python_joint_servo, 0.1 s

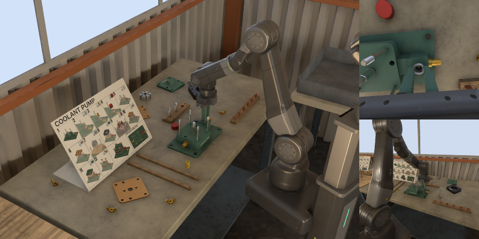R joints -12 32 94 0 53 -6, 512 33 76, 0 0 -100, 32 -95 0, 18. Torso joints 444. Base. Camera -678 1226 1169, 63 -55 -55, -65 -76 1
arm.servo_j([-0.216, 0.563, 1.644, 0.003, 0.932, -0.107])
arm.gripper.move(0.018)
torso.move(0.444)
base.move(0.000, 0.000, 0.000)

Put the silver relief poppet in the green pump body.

arm.servo_j([-0.218, 0.561, 1.642, 0.003, 0.936, -0.105])
